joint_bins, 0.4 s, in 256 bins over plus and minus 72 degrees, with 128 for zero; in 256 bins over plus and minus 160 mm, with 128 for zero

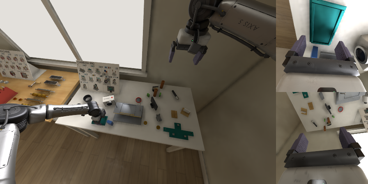R joints 118 20 -103 66 -64 98 -135, 609 -124 548, 0 0 -100, 0 100 0, 94. L joints 80 54 -122 97 77 -51 -39, 461 350 52, 0 0 -100, 100 2 0, 87. Torso joints 457. Base. Camera 233 12 778, 59 9 -80, 16 -99 0

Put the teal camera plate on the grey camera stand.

128 128 128 128 128 128 128 255 122 125 128 122 125 133 128 236 128 128 128 128
